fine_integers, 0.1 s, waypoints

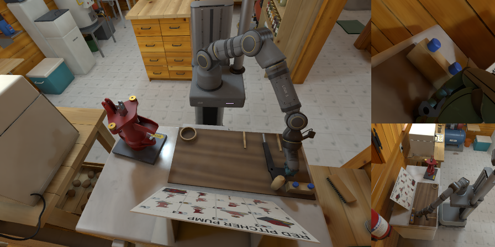R 520 326 22, 0 0 -100, 100 -3 0, 7, tips 13 25 104, 13 52 105, 6 37 59. Base. Camera 853 20 722, -62 -14 -78, -12 99 -9
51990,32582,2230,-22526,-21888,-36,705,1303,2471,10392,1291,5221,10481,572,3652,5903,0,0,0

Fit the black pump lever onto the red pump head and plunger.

51988,31220,5950,-22464,-22037,36,0,1893,6453,8086,2188,1431,7990,575,3657,5508,-17,-43,-12
